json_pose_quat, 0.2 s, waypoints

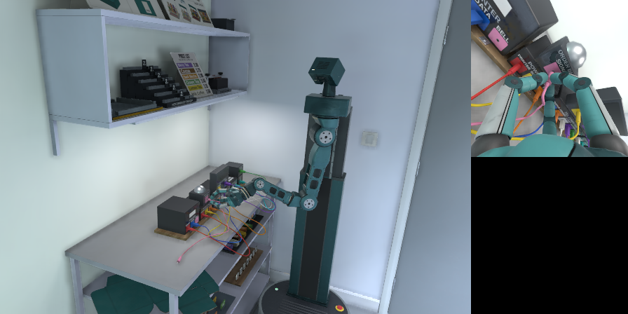R 288 -467 952, 8 -95 -29, -86 -21 46, 6, tips 0 -12 152, 9 5 151, -10 6 151. Base. Camera 1698 230 1671, -88 -37 -30, -39 92 4
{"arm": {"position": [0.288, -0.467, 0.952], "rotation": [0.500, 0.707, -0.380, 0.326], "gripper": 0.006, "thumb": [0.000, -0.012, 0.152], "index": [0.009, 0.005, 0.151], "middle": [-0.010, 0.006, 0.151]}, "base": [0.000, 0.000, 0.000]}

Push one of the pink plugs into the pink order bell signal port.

{"arm": {"position": [0.285, -0.471, 0.953], "rotation": [0.501, 0.706, -0.380, 0.327], "gripper": 0.005, "thumb": [0.000, 0.006, 0.141], "index": [-0.013, -0.007, 0.135], "middle": [0.012, -0.007, 0.136]}}
